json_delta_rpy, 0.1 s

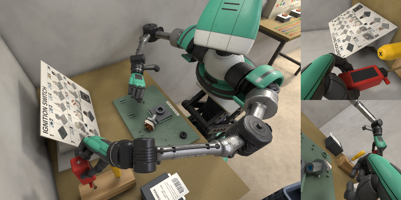R 511 -73 112, 45 40 -80, 21 82 53, 2, tips 17 34 107, 18 59 108, 6 43 74, -10 40 66, -21 39 59. L 799 174 248, 79 -4 -61, 6 100 2, 36, tips 14 -21 124, 23 -72 125, 6 -71 125, -10 -43 56, -22 -42 51. Base. Camera 735 439 745, -34 -58 -74, -87 50 0

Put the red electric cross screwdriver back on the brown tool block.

{"left": {"position": {"x": 0.1, "y": -0.8, "z": -8.2}, "rotation": {"roll": -0.2, "pitch": -0.4, "yaw": -0.2}, "grip": 0.21}}
